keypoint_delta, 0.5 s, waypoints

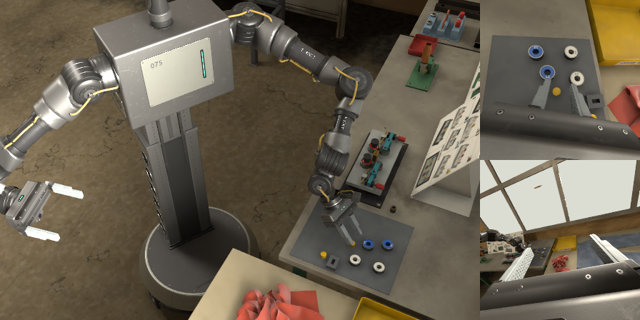R -448 972 750, 96 7 -26, -27 5 -96, 110. L 285 1381 952, 47 76 -44, -68 0 -73, 36. Camera 1435, -3 73 68, 100 5 0

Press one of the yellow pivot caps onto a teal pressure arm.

R500500500 L501520501499499500500499500
